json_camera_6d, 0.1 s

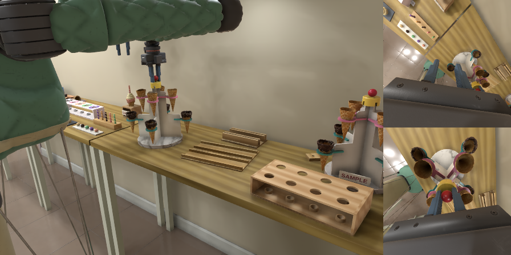R -172 -230 1398, 5 94 33, 74 -26 62, 24. L -357 -392 1545, 4 94 33, 99 1 -14, 39. Base. Camera 555, -4 -94 -33
{"right": {"position": [-0.172, -0.230, 1.398], "rotation": [-0.671, -0.219, 0.708, 0.740, -0.257, 0.622], "gripper": 0.024}, "left": {"position": [-0.357, -0.392, 1.545], "rotation": [0.139, -0.334, 0.932, 0.990, 0.010, -0.144], "gripper": 0.039}, "base": [0.000, 0.000, 0.000]}

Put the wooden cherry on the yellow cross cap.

{"right": {"position": [-0.171, -0.211, 1.404], "rotation": [-0.672, -0.216, 0.709, 0.740, -0.254, 0.623], "gripper": 0.000}, "left": {"position": [-0.356, -0.392, 1.545], "rotation": [0.139, -0.333, 0.932, 0.990, 0.010, -0.144], "gripper": 0.039}, "base": [0.000, 0.000, 0.000]}
